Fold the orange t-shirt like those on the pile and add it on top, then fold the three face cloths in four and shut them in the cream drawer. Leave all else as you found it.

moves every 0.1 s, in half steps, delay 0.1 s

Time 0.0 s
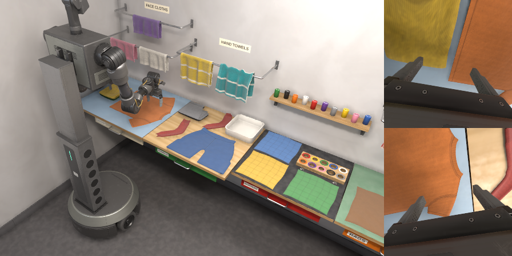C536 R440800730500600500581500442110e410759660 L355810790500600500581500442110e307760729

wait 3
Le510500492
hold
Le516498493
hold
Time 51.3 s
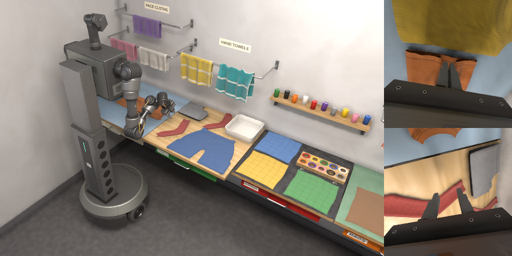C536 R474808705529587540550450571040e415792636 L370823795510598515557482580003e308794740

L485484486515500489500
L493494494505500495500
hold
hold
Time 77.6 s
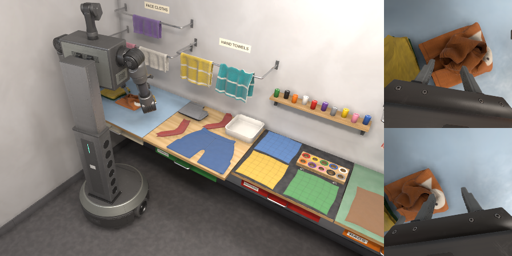C536 R419805764510599511574500433060e433777688 L379809788534593514538500407060e316778722

L496500501
hold
hold
R500500500
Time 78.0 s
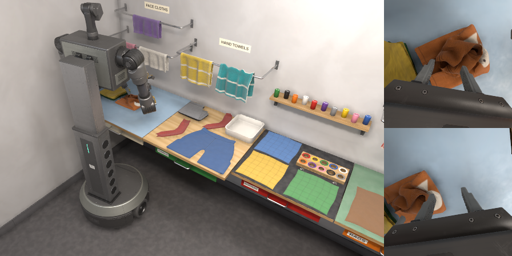C536 R420805763510599511573500432060e433777686 L381809787535593513536500407060e317778722

hold
hold
hold
hold
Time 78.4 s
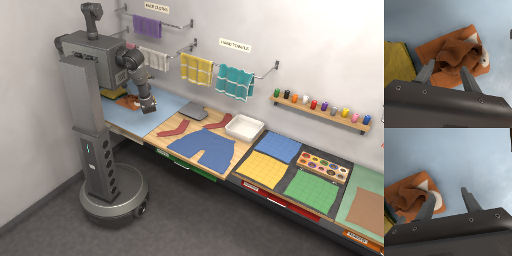C536 R420805763510599511573500432060e433777687 L381809787535593513536500407060e317778722

Re488502497
Re479504495
R500500500500498500496e477504495 L500500498500498500495
R508508508501488494500e491502496 L495502493500492500500
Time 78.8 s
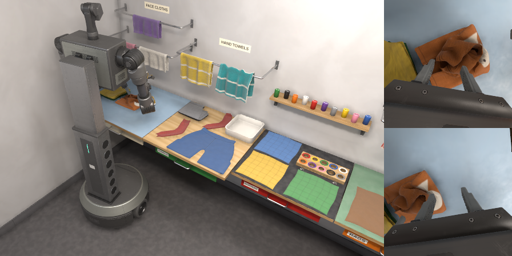C536 R420805763510599511573500432060e431777686 L381809787534593513536500407060e317778722

R517518516504476491500e509500498 L491506486500482502500
R524526522505470487500e519498498 L488508481500476502500
R525526524505468487500e523498497 L490508481500474502500
R523524524505468487500 L490506479498476500500
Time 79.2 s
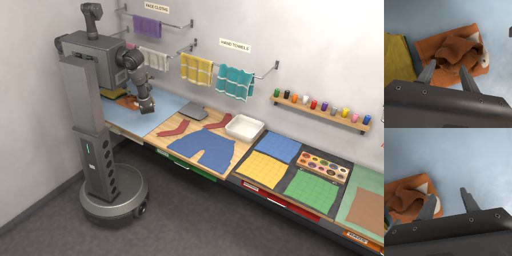C536 R423808766514598515582497442056e431777685 L380810785532593517545500411055e310779725

R521524523505466487500 L488506479498476500500
R523524524505466487500 L488506479498476500500
R523524524505468487500 L488508481500474502500
R523524524505468487500 L490508479500474502500
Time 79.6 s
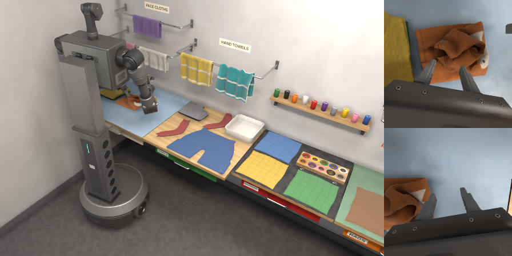C536 R427813771519596522592490463056e436776685 L378811781528594521560500420055e299779733

R521524523505468487500 L490508481498476502500
R513516515502466490500 L493504486498484500500
R506506508498466491500
R498502502493464494500
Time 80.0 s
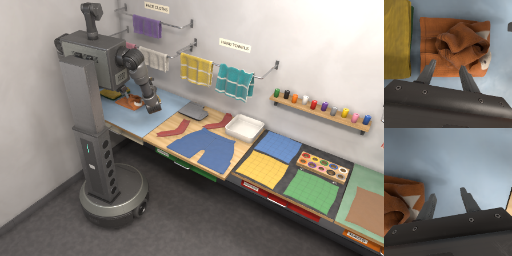C536 R432817776521593529597483484056e442775686 L376813777524594525572500431055e292777745

R498500502491464494500
R496502501491464494500
R498502502494466492500 L500500500
R498504502494466492500
